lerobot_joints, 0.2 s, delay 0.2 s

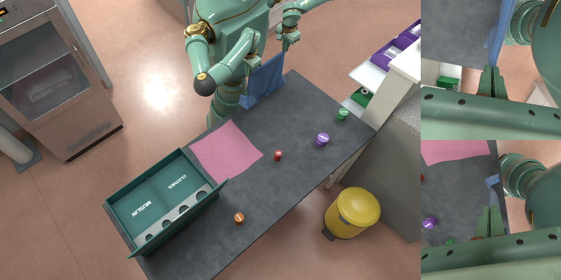R joints 101 36 -83 142 139 -113 54, 262 -119 302, 1 0 -100, -100 -1 -1, 3. L joints 114 38 -95 142 136 -99 43, 264 123 303, 0 0 -100, -100 0 0, 3. Torso joints 396. Base. Camera 981 -820 1398, -43 26 -86, 62 78 -8
{"right_j1.pos": 101.3, "right_j2.pos": 36.0, "right_j3.pos": -82.8, "right_j4.pos": 142.2, "right_j5.pos": 139.0, "right_j6.pos": -113.4, "right_j7.pos": 53.7, "right_grip.pos": 2, "left_j1.pos": 113.8, "left_j2.pos": 37.6, "left_j3.pos": -94.6, "left_j4.pos": 141.9, "left_j5.pos": 135.7, "left_j6.pos": -99.3, "left_j7.pos": 43.3, "left_grip.pos": 2, "t1.pos": 395.6, "forward.pos": 0.0, "left.pos": 0.0, "turn_left.pos": 0.0}

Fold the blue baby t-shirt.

{"right_j1.pos": 94.4, "right_j2.pos": 37.1, "right_j3.pos": -84.6, "right_j4.pos": 136.2, "right_j5.pos": 131.3, "right_j6.pos": -115.2, "right_j7.pos": 47.0, "right_grip.pos": 0, "left_j1.pos": 106.2, "left_j2.pos": 38.2, "left_j3.pos": -96.4, "left_j4.pos": 135.8, "left_j5.pos": 128.4, "left_j6.pos": -101.3, "left_j7.pos": 38.2, "left_grip.pos": 0, "t1.pos": 396.0, "forward.pos": 0.2, "left.pos": 0.2, "turn_left.pos": 0.0}
